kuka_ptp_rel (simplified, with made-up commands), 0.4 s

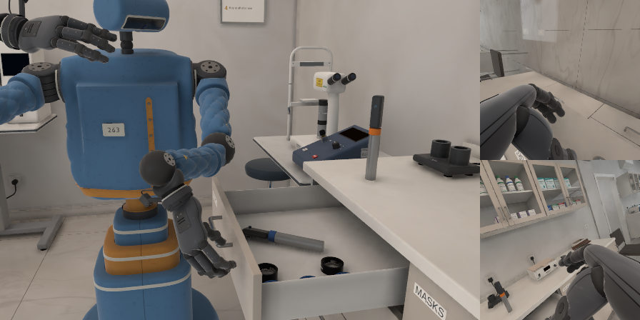R joints 78 27 -30 100 -88 65 -130, 528 -26 489, -28 84 -45, 87 43 25, 96, tips 17 -13 122, 29 106 123, 6 107 125, -18 107 121. L joints 65 1 -43 56 -2 -99 -5, 658 193 81, -21 73 -64, -88 14 45, 53, tips 17 -12 123, 27 -81 125, 6 -82 125, -16 -81 121. Torso joints 279. Camera 1390 88 498, -94 19 -28, 20 98 0

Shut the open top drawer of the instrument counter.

L: PTP_REL {A1 -1.28, A2 3.78, A3 1.16, A4 3.40, A5 0.81, A6 0.06, A7 -1.81}
L: GRIP(53.4)
